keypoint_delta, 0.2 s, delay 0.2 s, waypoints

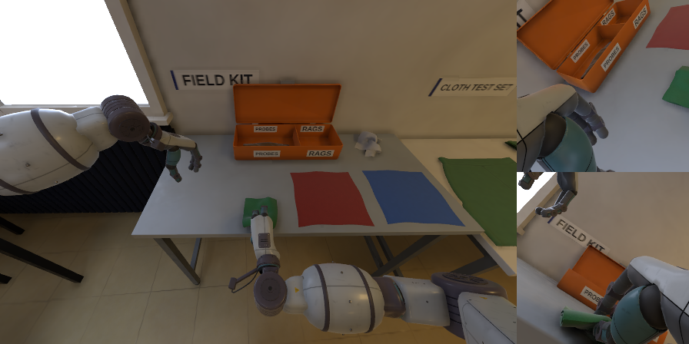R 4 597 356, -1 64 77, -1 -77 64, 0, tips 22 51 152, 31 69 155, 6 67 152. L -249 454 455, -7 99 -12, -50 -14 -85, 49, tips 22 -23 153, 30 -92 155, 6 -93 155. Base. Head 0 45. Camera 1448, 0 71 71, 100 0 0

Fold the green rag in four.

R500521452500479518500477514t502518493i499484494m500497499 L500500500502500503498499496t499499500i500501500m500501500 B500500500
